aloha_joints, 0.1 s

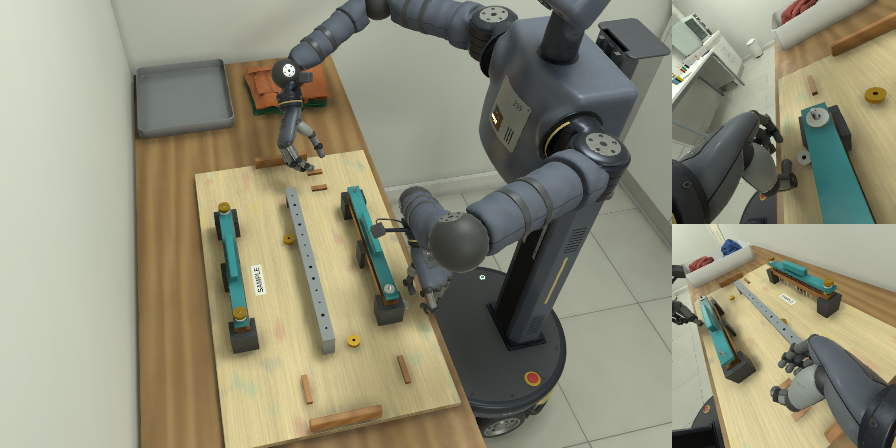R joints 81 57 -99 86 135 -56 -12, 495 -203 109, -56 44 -70, 76 61 -22, 30, tips 15 24 124, 21 69 125, 4 69 126, -13 70 121, -28 72 109. L joints 95 25 -130 123 81 -94 -153, 357 211 33, 14 5 -99, 25 -97 -1, 16, tips 17 -25 106, 17 -69 107, 7 -44 74, -10 -41 66, -21 -39 59. Torso joints 688. Base. Camera 721 911 1143, -16 -65 -75, -97 23 1
[1.652, 0.432, -2.265, 2.139, 1.417, -1.636, -2.677, 0.17, 0.017, -0.025, 0.106, 0.017, -0.069, 0.107, 0.007, -0.044, 0.074, -0.010, -0.041, 0.066, -0.021, -0.039, 0.059, 1.410, 0.996, -1.736, 1.494, 2.351, -0.982, -0.206, 0.31, 0.015, 0.024, 0.124, 0.021, 0.069, 0.125, 0.004, 0.069, 0.126, -0.013, 0.070, 0.121, -0.028, 0.072, 0.109, 0.688, 0.000, 0.000, 0.000]

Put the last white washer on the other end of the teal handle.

[1.641, 0.420, -2.262, 2.088, 1.414, -1.628, -2.710, 0.17, 0.017, -0.025, 0.106, 0.017, -0.069, 0.107, 0.007, -0.044, 0.073, -0.010, -0.041, 0.066, -0.021, -0.039, 0.059, 1.409, 0.995, -1.736, 1.491, 2.352, -0.983, -0.208, 0.32, 0.015, 0.024, 0.124, 0.021, 0.069, 0.125, 0.004, 0.069, 0.126, -0.013, 0.070, 0.121, -0.028, 0.072, 0.109, 0.688, 0.000, 0.000, 0.000]
